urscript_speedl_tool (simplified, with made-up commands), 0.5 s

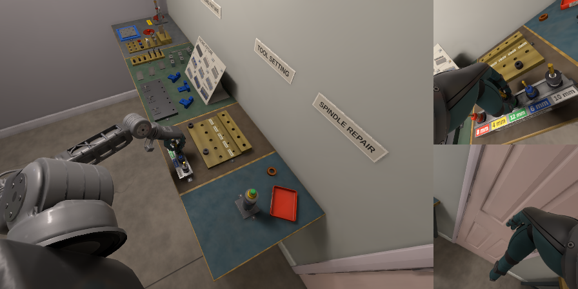R 345 298 -346, 0 100 0, 89 0 45, 96, tips 15 -12 123, 21 106 124, 4 106 125, -13 107 122. L -175 715 470, -1 100 0, -85 -1 -53, 18, tips 15 -29 124, 24 -63 125, 6 -61 125, -10 -43 56. Base. Head 63 56. Camera 782, 0 83 56, 100 0 0

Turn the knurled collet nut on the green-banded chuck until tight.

right: speedl(in_tool([0.000, 0.000, 0.000, 0.00, 0.00, 0.00]), a=5)
right: rq_move(0)
right: set_thumb([0.000, 0.000, 0.000])
right: set_index([0.000, 0.000, 0.000])
right: set_middle([0.000, 0.000, 0.000])
right: set_ring([0.000, 0.000, 0.000])
left: speedl(in_tool([0.002, 0.001, -0.001, -0.01, 0.00, 1.91]), a=5)
left: rq_move(246)
left: set_thumb([0.000, 0.000, 0.000])
left: set_index([0.000, 0.000, 0.000])
left: set_middle([0.000, 0.000, 0.000])
left: set_ring([0.000, 0.000, 0.000])
set_base([0.000, 0.000, 0.000])
set_head([0.00, 0.00])
